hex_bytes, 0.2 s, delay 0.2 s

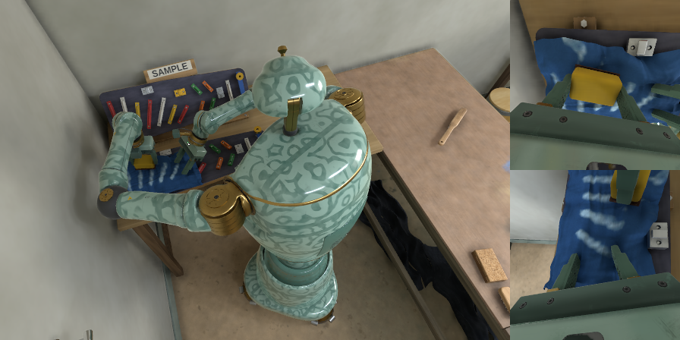R -331 1031 697, -56 73 -38, -55 1 84, 54. L -466 1002 703, -6 100 -1, 100 6 7, 72. Base. Camera 1120, -4 84 54, 100 5 0

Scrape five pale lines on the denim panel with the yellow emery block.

80080080080080080082680080B7FE8008008006F6800800800
